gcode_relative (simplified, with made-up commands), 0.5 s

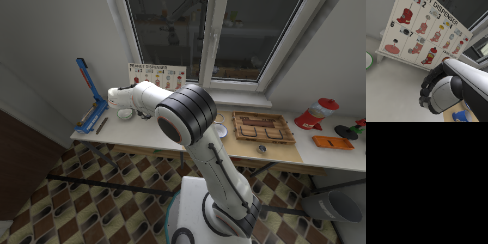R 524 458 972, -1 -1 -100, 93 -37 0, 22, tips 21 43 177, 33 86 178, 8 86 178, -14 61 79, -31 59 73. Base. Camera 16 168 1589, 61 7 -79, 11 -99 0

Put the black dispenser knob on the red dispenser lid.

G91 G1 X0.0 Y0.0 Z0.0 A0.0 B0.0 C0.0 S7.3
M100 (base) -1.8 -146.8 0.1
